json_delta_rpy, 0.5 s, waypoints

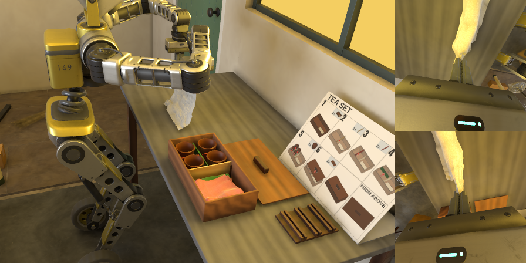R 395 -130 186, 0 0 -100, 100 4 0, 2. L 386 70 188, 0 0 -100, -100 -4 0, 2. Base. Camera -58 -1337 803, 31 79 -53, 94 -32 7

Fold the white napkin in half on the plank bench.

{"right": {"position": {"x": 51.8, "y": 2.5, "z": 42.2}, "rotation": {"roll": -0.1, "pitch": -0.2, "yaw": -2.0}, "grip": 0.00}, "left": {"position": {"x": 52.4, "y": 2.5, "z": 41.9}, "rotation": {"roll": 0.1, "pitch": 0.4, "yaw": -1.8}, "grip": 0.03}}
